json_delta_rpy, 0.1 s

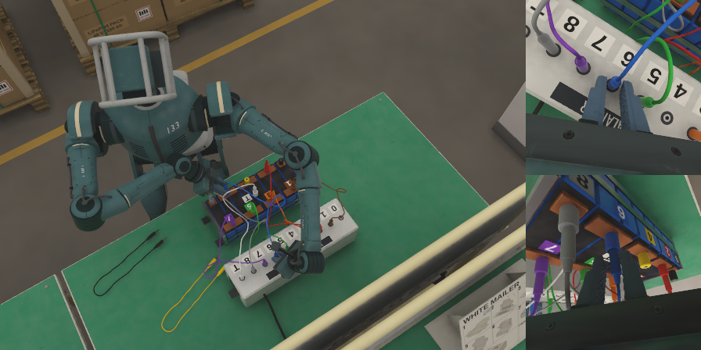R 225 176 149, 9 56 -82, -99 14 -1, 19. L 491 319 144, -42 -39 -82, -68 73 0, 17. Base. Camera 973 262 1617, -47 3 -88, 15 99 -4

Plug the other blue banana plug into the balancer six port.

{"right": {"position": {"x": 0.1, "y": 0.3, "z": 0.2}, "rotation": {"roll": 0.0, "pitch": 0.2, "yaw": 0.1}, "grip": 0.20}, "left": {"grip": 0.19}}
